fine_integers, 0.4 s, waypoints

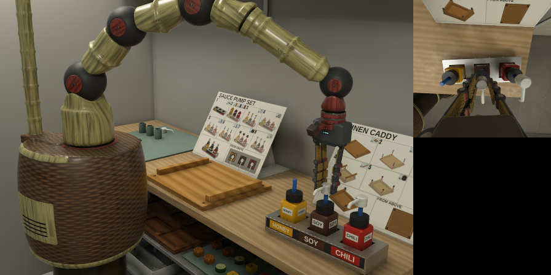R 240 -713 183, 0 1 -100, -22 -98 -1, 28. Base. Camera -937 -1148 664, 78 56 -28, 58 -82 0
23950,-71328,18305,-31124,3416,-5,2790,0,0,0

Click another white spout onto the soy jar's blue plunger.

23908,-71418,18030,-31149,3420,-3,1843,-1,8,0
